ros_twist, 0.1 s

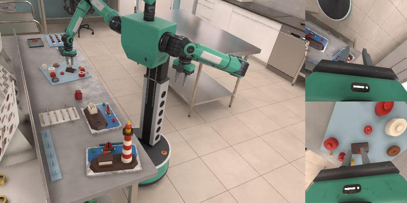R 248 -632 98, 0 2 -100, 47 -88 -1, 28. L 306 449 411, 0 -2 -100, 1 100 -2, 40. Base. Camera 1384 1017 1085, -68 -47 -56, -61 78 10

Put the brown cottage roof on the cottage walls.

right_twist: {linear: {x: -0.071, y: -0.074, z: -0.039}, angular: {x: 0.00, y: 0.00, z: -0.33}}
right_gripper: {position: 0.028}
left_twist: {linear: {x: 0.000, y: 0.000, z: 0.000}, angular: {x: 0.00, y: 0.00, z: 0.00}}
left_gripper: {position: 0.040}
cmd_vel: {linear: {x: 0.000, y: 0.000}, angular: {z: 0.00}}
